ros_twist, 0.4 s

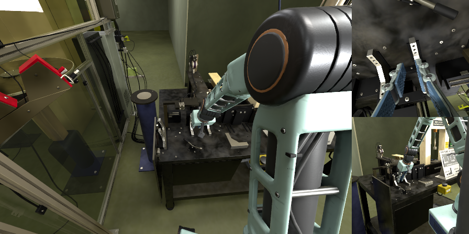R 565 181 80, 51 18 -84, -33 95 0, 24. Base. Camera 2 156 610, 74 19 -65, 25 -97 0

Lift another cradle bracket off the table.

twist: {linear: {x: 0.027, y: -0.135, z: 0.074}, angular: {x: -0.23, y: 0.67, z: 0.01}}
gripper: {position: 0.041}
cmd_vel: {linear: {x: 0.000, y: 0.000}, angular: {z: 0.000}}
